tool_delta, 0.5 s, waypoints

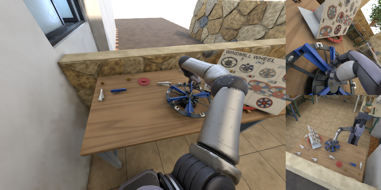R 337 435 496, 1 100 0, 94 -1 -33, 5, tips 13 30 104, 19 48 105, 6 48 105, -9 36 47. Base. Head -26 46. Camera 536, 0 72 70, 100 0 0

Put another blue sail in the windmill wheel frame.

R500500520498504497495t502514495i499493497m499493497r500500501 B500500500 E500500
